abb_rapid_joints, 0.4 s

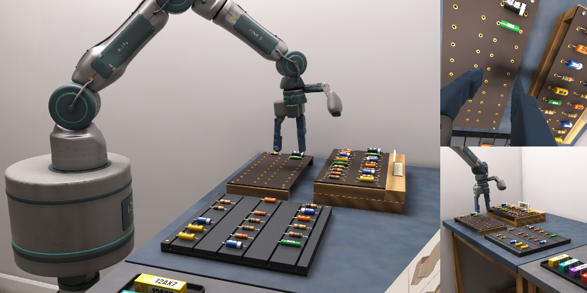R joints -5 38 88 -4 47 121, 668 40 74, 12 -5 -99, 91 -39 13, 56. Torso joints 161. Camera 392 -1283 394, 3 97 -23, 100 -3 -1
MoveAbsJ [-4.8,38.0,88.3,-4.4,46.7,120.6], vmax, fine, tool0;
g_MoveTo 56.4;
Set_torso [161.0];

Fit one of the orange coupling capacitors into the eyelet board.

MoveAbsJ [4.4,33.7,95.7,-3.3,43.5,110.9], vmax, fine, tool0;
